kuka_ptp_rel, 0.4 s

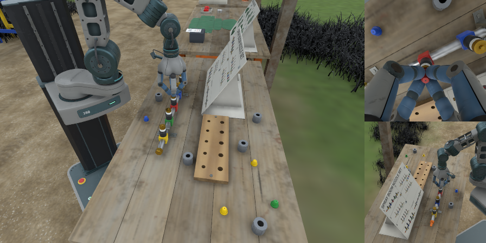R joints -39 -19 -5 137 0 48 -1, 318 316 115, 0 0 -100, 51 86 0, 10, tips 0 -14 157, 15 0 158, 0 15 157, -14 0 158. Torso joints 586. Base. Camera 943 -108 588, -61 46 -65, 61 79 -2

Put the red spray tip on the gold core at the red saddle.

PTP_REL {A1 -0.02, A2 0.00, A3 0.31, A4 0.23, A5 0.00, A6 -0.54, A7 0.02}
GRIP(11.8)
SET_thumb({thumb_x 0.0, thumb_y -9.4, thumb_z 3.5})
SET_index({index_x 15.4, index_y 0.0, index_z 6.7})
SET_middle({middle_x 0.0, middle_y 14.3, middle_z 6.4})
SET_ring({ring_x -15.3, ring_y 0.0, ring_z 6.6})
